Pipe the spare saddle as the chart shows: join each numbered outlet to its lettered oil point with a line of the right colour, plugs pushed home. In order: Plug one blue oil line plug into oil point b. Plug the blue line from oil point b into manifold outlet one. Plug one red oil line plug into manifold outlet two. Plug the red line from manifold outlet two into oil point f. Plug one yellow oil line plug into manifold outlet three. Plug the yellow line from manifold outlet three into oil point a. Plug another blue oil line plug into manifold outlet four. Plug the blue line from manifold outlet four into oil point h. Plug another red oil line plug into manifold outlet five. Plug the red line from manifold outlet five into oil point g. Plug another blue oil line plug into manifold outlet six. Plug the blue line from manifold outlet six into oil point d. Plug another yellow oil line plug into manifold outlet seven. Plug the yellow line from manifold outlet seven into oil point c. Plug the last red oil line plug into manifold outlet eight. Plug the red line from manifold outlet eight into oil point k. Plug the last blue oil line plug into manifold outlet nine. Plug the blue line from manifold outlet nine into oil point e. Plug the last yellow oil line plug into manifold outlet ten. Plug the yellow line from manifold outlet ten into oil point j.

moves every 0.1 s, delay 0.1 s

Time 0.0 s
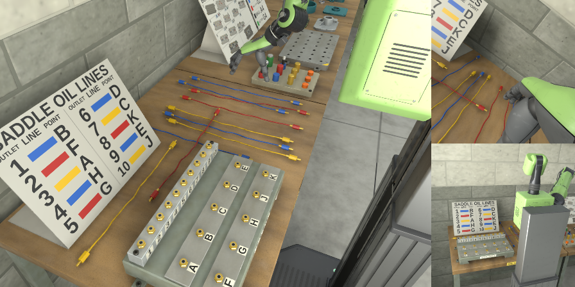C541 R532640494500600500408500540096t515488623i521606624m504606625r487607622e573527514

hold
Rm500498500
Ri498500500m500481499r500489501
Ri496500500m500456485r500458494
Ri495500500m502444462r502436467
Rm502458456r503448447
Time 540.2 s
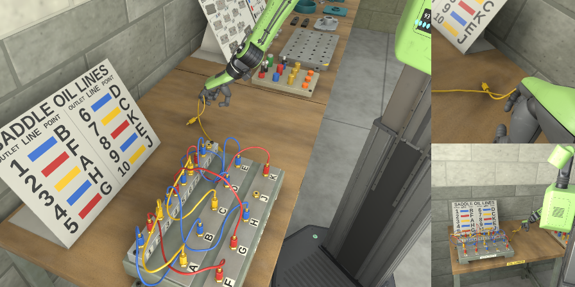C541 R505673496499600494401500515014t517526606i517567608m506544575r490540566e570572526

hold
hold
hold
hold
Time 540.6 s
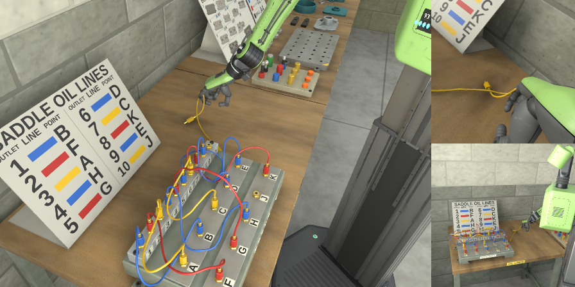C541 R505673496499600495401500516014t517526606i517567608m506544575r490540566e570572526

hold
hold
hold
hold
hold
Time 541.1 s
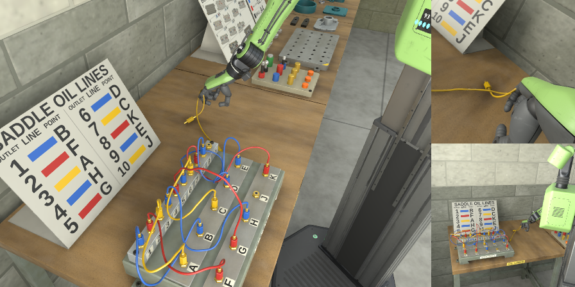C541 R505673496499600495401500516014t517526606i517567608m506544575r490540566e570572526

hold
hold
hold
hold
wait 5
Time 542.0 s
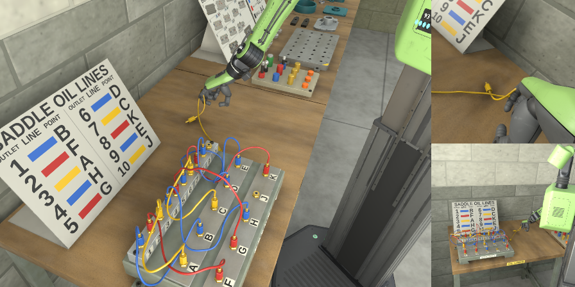C541 R505673496499600495401500516014t517526606i517567608m506544575r490540566e570572526

hold
Rt491491509i503493503m500497503r500498504
Rt491495509m499502508r499502508
Rt491491508i503499503m499503509r499502509
Rt494487506i501510504m499504509r498502509
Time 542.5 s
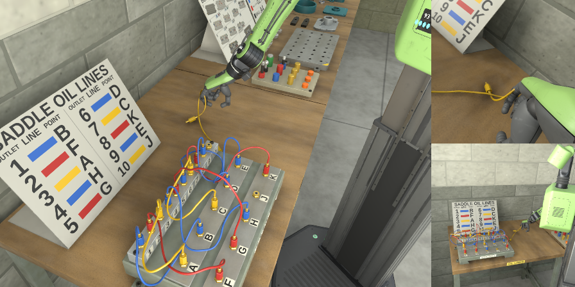C541 R505673496499600495401500516017t510520615i520562611m506543580r490540571e570572526

Rt495485505i501513504m500505509r499503509
Rt496485504i501513504m500506509r499504509
Rt497485502i501514503m500506509r500505509
Rt497486501i501514502m500507508r500506509
